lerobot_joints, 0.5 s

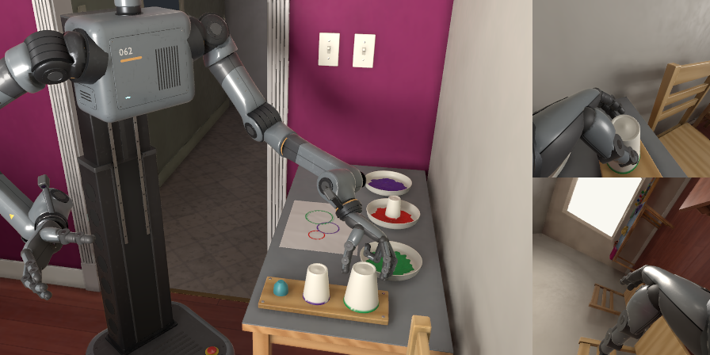R joints -43 52 -11 115 -77 -46 -129, 419 -409 251, 98 17 5, 18 -95 -25, 96, tips 17 -13 122, 29 106 123, 6 107 125, -18 107 121. L joints 26 16 -6 59 -150 33 -141, 719 142 100, 29 -55 -78, -89 -46 -1, 69, tips 16 -3 124, 27 -87 126, 6 -88 124, -13 -41 59. Torso joints 770. Base. Camera 1260 -703 813, -64 63 -44, 70 71 0
{"right_j1.pos": -42.7, "right_j2.pos": 51.7, "right_j3.pos": -10.8, "right_j4.pos": 115.2, "right_j5.pos": -76.6, "right_j6.pos": -46.3, "right_j7.pos": -129.3, "right_grip.pos": 100, "right_thumb_x.pos": 16.8, "right_thumb_y.pos": -12.7, "right_thumb_z.pos": 121.9, "right_index_x.pos": 29.1, "right_index_y.pos": 106.0, "right_index_z.pos": 123.5, "right_middle_x.pos": 5.6, "right_middle_y.pos": 107.0, "right_middle_z.pos": 124.6, "right_ring_x.pos": -18.0, "right_ring_y.pos": 106.8, "right_ring_z.pos": 121.1, "left_j1.pos": 26.0, "left_j2.pos": 16.1, "left_j3.pos": -6.3, "left_j4.pos": 59.0, "left_j5.pos": -150.3, "left_j6.pos": 32.7, "left_j7.pos": -141.3, "left_grip.pos": 71, "left_thumb_x.pos": 16.1, "left_thumb_y.pos": -2.5, "left_thumb_z.pos": 124.0, "left_index_x.pos": 27.2, "left_index_y.pos": -87.1, "left_index_z.pos": 125.5, "left_middle_x.pos": 5.6, "left_middle_y.pos": -88.1, "left_middle_z.pos": 124.4, "left_ring_x.pos": -13.4, "left_ring_y.pos": -41.4, "left_ring_z.pos": 59.2, "t1.pos": 770.5, "forward.pos": 0.0, "left.pos": 0.0, "turn_left.pos": 0.0}

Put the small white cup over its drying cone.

{"right_j1.pos": -42.7, "right_j2.pos": 51.7, "right_j3.pos": -10.8, "right_j4.pos": 115.3, "right_j5.pos": -76.6, "right_j6.pos": -46.3, "right_j7.pos": -129.3, "right_grip.pos": 100, "right_thumb_x.pos": 16.8, "right_thumb_y.pos": -12.7, "right_thumb_z.pos": 121.9, "right_index_x.pos": 29.1, "right_index_y.pos": 105.9, "right_index_z.pos": 123.5, "right_middle_x.pos": 5.6, "right_middle_y.pos": 107.0, "right_middle_z.pos": 124.6, "right_ring_x.pos": -18.0, "right_ring_y.pos": 106.8, "right_ring_z.pos": 121.1, "left_j1.pos": 16.6, "left_j2.pos": 19.2, "left_j3.pos": -2.7, "left_j4.pos": 76.7, "left_j5.pos": -158.8, "left_j6.pos": 40.9, "left_j7.pos": -129.3, "left_grip.pos": 81, "left_thumb_x.pos": 17.1, "left_thumb_y.pos": 0.9, "left_thumb_z.pos": 123.4, "left_index_x.pos": 27.6, "left_index_y.pos": -93.2, "left_index_z.pos": 124.8, "left_middle_x.pos": 5.6, "left_middle_y.pos": -92.9, "left_middle_z.pos": 124.3, "left_ring_x.pos": -13.3, "left_ring_y.pos": -40.0, "left_ring_z.pos": 65.7, "t1.pos": 770.4, "forward.pos": 0.0, "left.pos": 0.0, "turn_left.pos": 0.0}
